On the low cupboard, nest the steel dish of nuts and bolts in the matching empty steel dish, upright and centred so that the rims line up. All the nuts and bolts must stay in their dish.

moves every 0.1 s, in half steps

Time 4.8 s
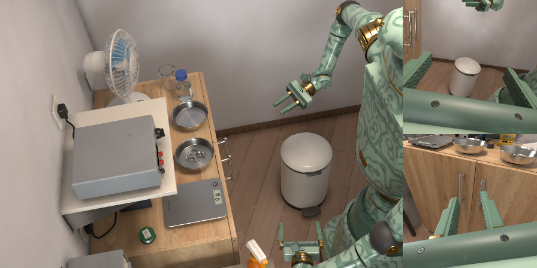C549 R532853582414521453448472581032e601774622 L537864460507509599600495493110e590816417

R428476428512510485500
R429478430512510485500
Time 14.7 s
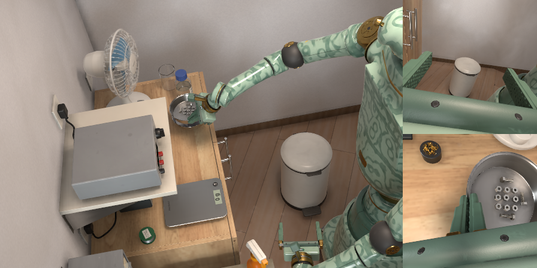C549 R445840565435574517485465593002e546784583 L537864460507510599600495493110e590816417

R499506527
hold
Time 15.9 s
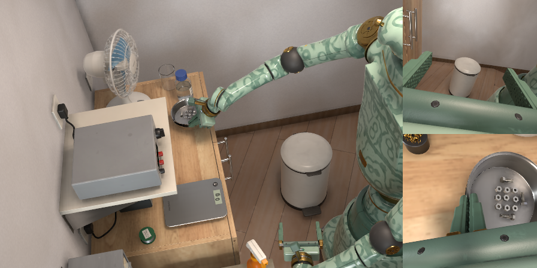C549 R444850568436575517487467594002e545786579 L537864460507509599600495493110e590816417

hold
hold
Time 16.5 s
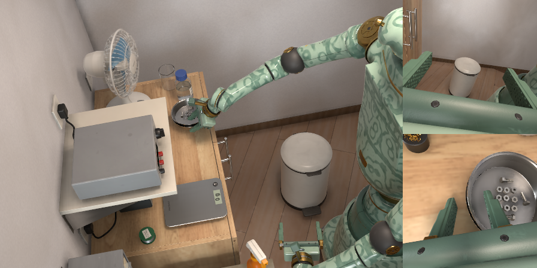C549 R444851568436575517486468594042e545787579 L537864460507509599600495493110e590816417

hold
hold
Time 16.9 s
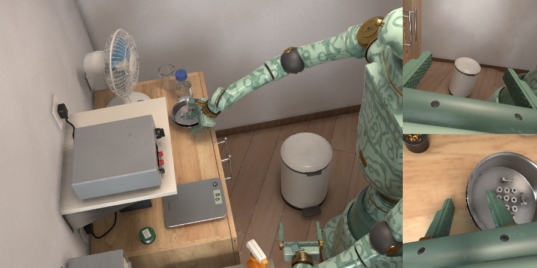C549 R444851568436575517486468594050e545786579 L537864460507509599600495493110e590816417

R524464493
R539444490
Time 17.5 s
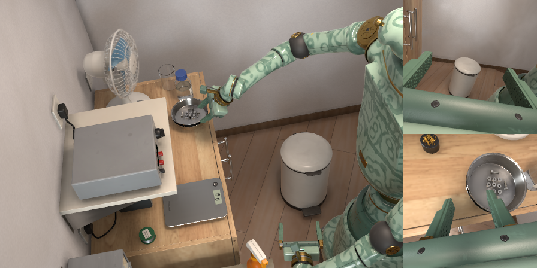C549 R457834565436575517487468594050e554783595 L537864460507509599600495493110e590816417

R535460491
R518478495
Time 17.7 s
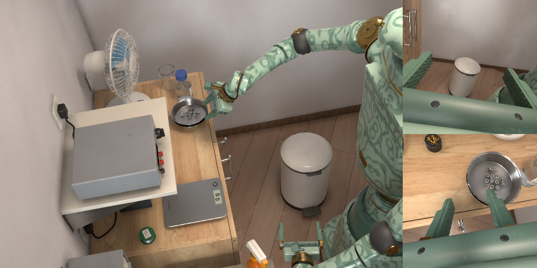C549 R463827564436575517487468594050e556781598 L537864460507509599600495493110e590816417

hold
hold
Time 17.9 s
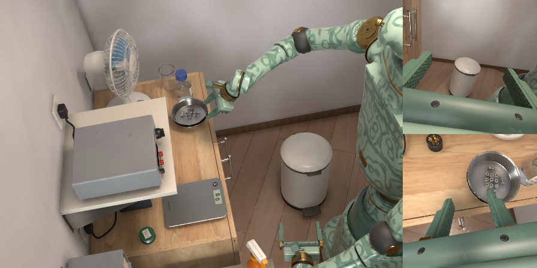C549 R463827564436575517487468594050e556781598 L537864460507509599600495493110e590816417

hold
hold
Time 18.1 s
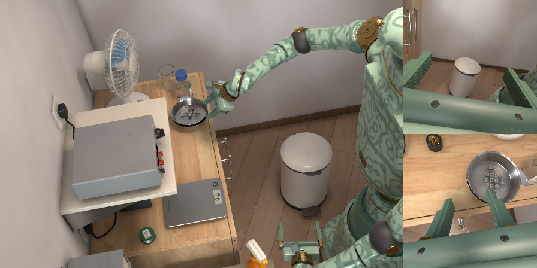C549 R463827564436575517487468594050e556781598 L537864460507509599600495493110e590816417

hold
hold
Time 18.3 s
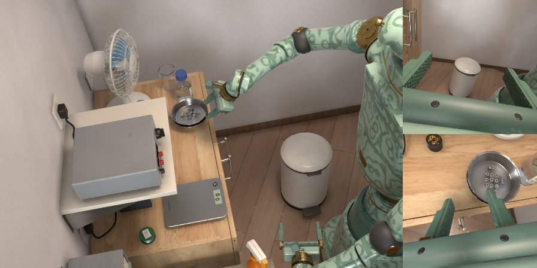C549 R463827564436575517487468594050e556781598 L537864460507509599600495493110e590816417

hold
hold
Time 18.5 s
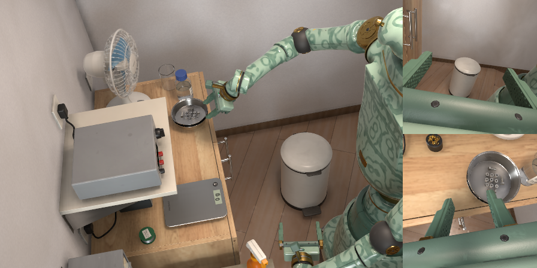C549 R463827564436575517487468594050e556781598 L537864460507509599600495493110e590816417

hold
hold
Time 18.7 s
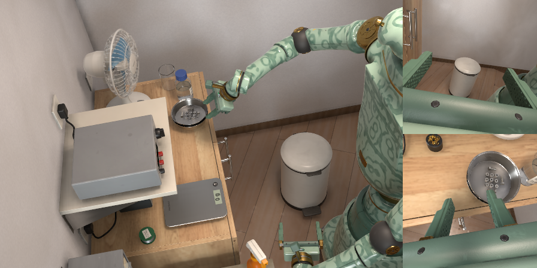C549 R463827564436575517487468594050e556781598 L537864460507509599600495493110e590816417

done
